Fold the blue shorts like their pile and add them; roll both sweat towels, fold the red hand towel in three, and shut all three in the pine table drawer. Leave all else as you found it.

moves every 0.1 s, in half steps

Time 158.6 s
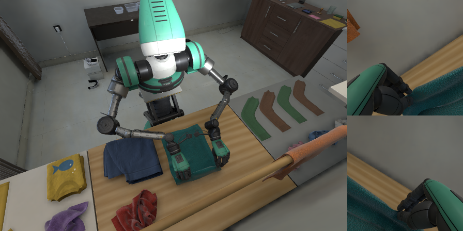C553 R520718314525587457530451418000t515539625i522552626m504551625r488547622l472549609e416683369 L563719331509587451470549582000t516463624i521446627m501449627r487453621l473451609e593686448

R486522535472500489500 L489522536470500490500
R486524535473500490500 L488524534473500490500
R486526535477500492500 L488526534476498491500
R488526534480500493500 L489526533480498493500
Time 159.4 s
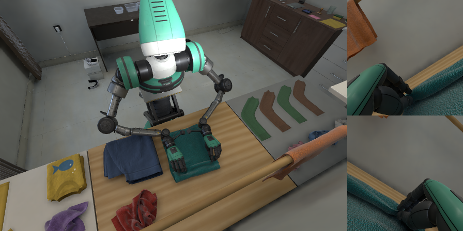C553 R516727326533570436524429434000t515539625i522552626m504551625r488547622l472549609e410693378 L559727342516570431476571566000t516462624i521446627m501449627r487453621l473451609e590697463

L499506506497500500500
hold
hold
hold
R498500504t504535482i497478490m500491495r500501500l500501500 L500498503503500500500t504467484i498523490m504512493r500499501l500499500
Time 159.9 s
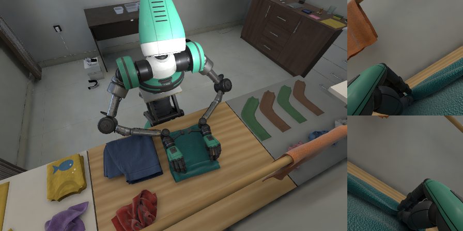C553 R516727326533569436524428435000t515539625i522552626m504551625r488547622l472549609e410694379 L559728342516569430476572565000t516462624i521446627m501449627r487453621l473451609e590698463

R498498507504500502500t502518491i498492496m500501498r499509501l498508501 L499498506506500501500t501482492i500508496m503502496r500491502l497492501
R496498508511500504500t500494499i499510500m500515501r499516501l498519501 L499496508510500503500t499505499i500492499m501488498r500484501l498481501e510486497
R496496508516500505500t500481500i500517500m501520501r500523500l499522500 L497496510515500507500t498517500i499483499m498482498r499478500l499478500
R496492511520500507500t500479500i500518499m501517500r501519500l501515499e494482489 L497494512520500507500t498520501i499483499m499483498r501484499l501485499
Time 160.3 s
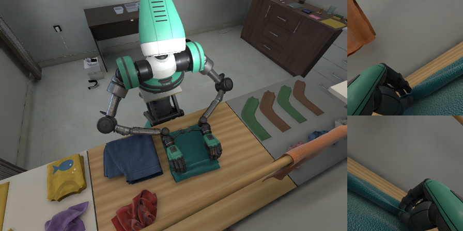C553 R515727328531574441526434430012t515535624i521560626m504563626r487562622l470565610e409692378 L559728344515574435474566570012t516466623i521439626m504438626r487438622l470434610e592695463

R496490511524500509500i500514498m500510499r501511499l501507499e497478485 L494490512524500509500i499487499m500488499r501489499l501493499
R497484510528500511500t500495500i500505499m500503499l502505499 L494484509528500511500t500505500i500496499m500495500l502496499
R498480504531500512500 L498480504531500512500m500499500r500498500l501497500
R502480496534500512500t500501500 L502480496534500512500i500501500
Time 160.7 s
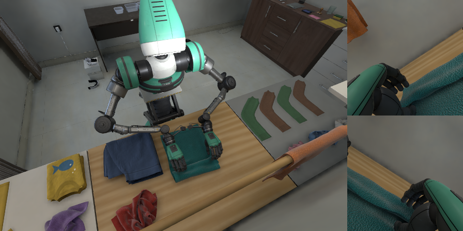C553 R514725330525587457530451418038t515520624i521573625m504573625r488573621l473574609e409688375 L558726346509587451469549581038t515480624i521427625m504427625r488427622l472426609e595690460

R505482486535500514500t500501500 L505484486536502511500t500499500
R507490480535500514500t500501500 L508490477535502514500
R509496476534500512500 L510494470535500514500
R510498473534500512500 L511496467534500512500
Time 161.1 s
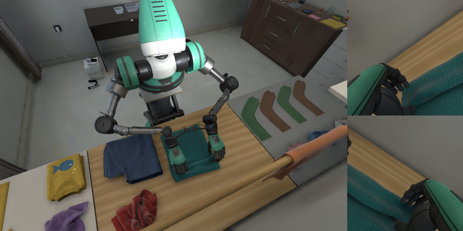C553 R515723327516597480533476409036t515521624i521573625m504572625r488573621l473575609e413683371 L559724343500597475466524591036t515479624i521428625m504427625r488427622l472425609e595685451

R510496470534500512500 L511498467534500512500
R510498470532500513500e541476478 L511498467534500512500e483474440
R510500470532500513500 L512498466534500512500
R510504470534500512500 L513502463534500512500
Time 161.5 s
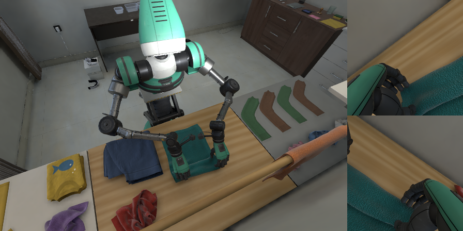C553 R517723322507600505534502406036t515521624i521573625m504572625r488573621l473575609e422679366 L561724337492600500465497594036t515479624i521428625m504427625r488427622l472425609e591680438

R512506469534500512500 L511508464532500513500
R512510469532500513500 L513510463532500513500
R511510472530500510500 L512512466530500510500
R507506482519502506500 L507508480519500506500
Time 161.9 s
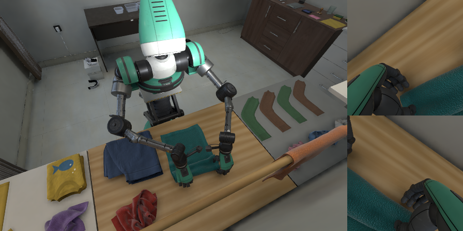C553 R519725317499596529533528410036t515521624i521573625m504572625r488573621l473575609e435676364 L563726330482596523467472590036t515479624i521428625m504427625r488427622l472425609e581676424

hold
R498498501498500501500
hold
hold
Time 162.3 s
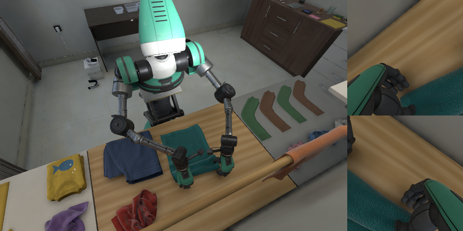C553 R519725316497595532533531411036t515521624i521573625m504572625r488573621l473575609e437675364 L564726329481595526467469589036t515479624i521428625m504427625r488427622l472425609e579675422

hold
R499502498
hold
hold
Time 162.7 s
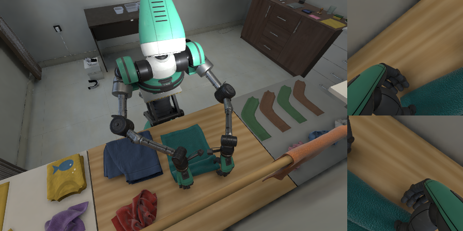C553 R519726316497595532533531411036t515521624i521573625m504572625r488573621l473575609e437676364 L564726329482595526467469589036t515479624i521428625m504427625r488427622l472425609e580675422

hold
R493506498503504500500 L494506499501502502500
R486514498504506502500 L486514498504506502500
R482518496504506502500 L482518499506508501500
